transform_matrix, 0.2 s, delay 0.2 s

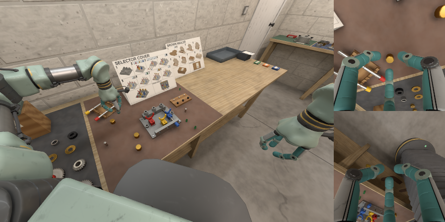R 375 -299 993, 0 0 -100, -88 47 0, 23, tips 0 -20 147, 16 10 146, -16 9 146. L 455 414 930, -1 0 -100, -53 -85 0, 38, tips 0 27 147, 24 -14 147, -24 -14 147. Base. Head 15 46. Camera 102 21 1378, 67 18 -72, 26 -97 0
right matrix: -0.473 -0.881 0.002 0.375 -0.881 0.473 0.000 -0.299 -0.001 -0.002 -1.000 0.993; gripper: 0.023; thumb: 0.000 -0.020 0.147; index: 0.016 0.010 0.146; middle: -0.016 0.009 0.146
left matrix: 0.847 -0.531 -0.006 0.455 -0.531 -0.847 0.001 0.414 -0.005 0.002 -1.000 0.930; gripper: 0.038; thumb: 0.000 0.027 0.147; index: 0.024 -0.014 0.147; middle: -0.024 -0.014 0.147
base: 0.000 0.000 0.000
head: 0.263 0.806

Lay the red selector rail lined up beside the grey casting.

right matrix: -0.473 -0.881 0.000 0.376 -0.881 0.473 0.000 -0.299 0.000 0.000 -1.000 0.993; thumb: 0.000 -0.021 0.147; index: 0.017 0.009 0.146; middle: -0.016 0.010 0.146
left matrix: 0.979 0.205 -0.003 0.461 0.205 -0.979 0.007 0.443 -0.001 -0.008 -1.000 0.924; gripper: 0.039; middle: -0.024 -0.014 0.146
